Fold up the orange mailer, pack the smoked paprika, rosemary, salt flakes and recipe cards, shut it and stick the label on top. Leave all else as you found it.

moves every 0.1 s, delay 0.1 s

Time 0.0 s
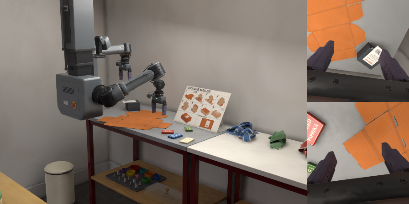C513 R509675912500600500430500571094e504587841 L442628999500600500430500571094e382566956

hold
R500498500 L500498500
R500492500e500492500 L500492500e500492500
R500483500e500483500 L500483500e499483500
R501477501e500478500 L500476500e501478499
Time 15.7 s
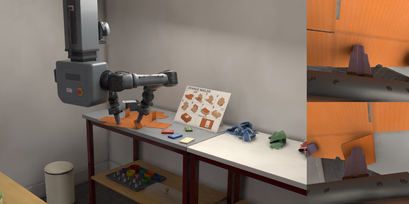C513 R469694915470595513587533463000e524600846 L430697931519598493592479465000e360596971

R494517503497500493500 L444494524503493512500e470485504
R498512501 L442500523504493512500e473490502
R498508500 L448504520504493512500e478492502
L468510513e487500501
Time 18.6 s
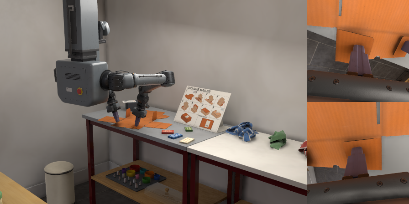C513 R468698916476597510589526463000e522601853 L434696929527596488587470461000e357597971

L502510499e515505498
L500505499
hold
hold
R497483502500501500540 L501482499504500502540
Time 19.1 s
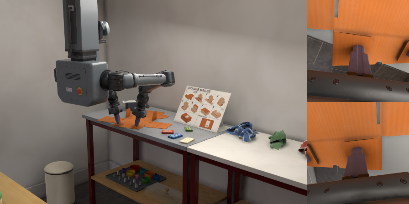C513 R467698916476597510589526462000e522601853 L435698929524597490588474461000e361598971

R495464504500504501540 L503463499510499503540
R495460505502516502540 L501454502515497501540
R492470501503530504540e507493482 L492459504519497501540
R488480499504542507534e508500480 L477474509523497502530e527459483
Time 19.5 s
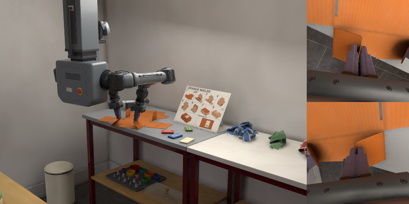C513 R465685917477596516581528448018e523596848 L435683930522597507590483460022e369584967

R488487498505550508500e506506484 L469492514525498503500e537461475
R488491497506551508500e503507493 L475510510524499501500e553474467
R490491497506549507500e499509504 L487521504521499497500e566496458
R492491497505545507500 L495525500517499496500e563510458
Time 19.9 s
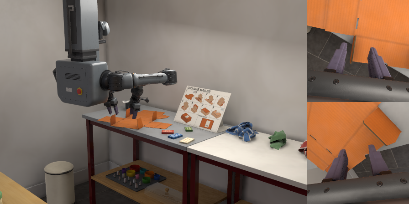C513 R460679916487592538523540411044e525598845 L424682934520589540591498459045e390574954

R492492497504541507500 L497524498512500496500e552514460
R493492497504537506500 L499522499510500496500e543518463
R495495498503525503500 L500515499506500497500
R498499499501510501500
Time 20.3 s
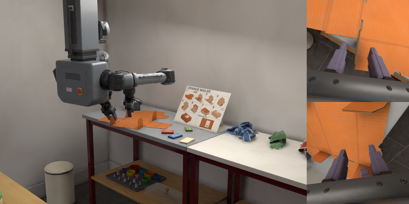C513 R457676915504588547467545417044e520597856 L423692933525579556591500459045e408581940

hold
hold
L500500500500500501460
L500500500500500500460
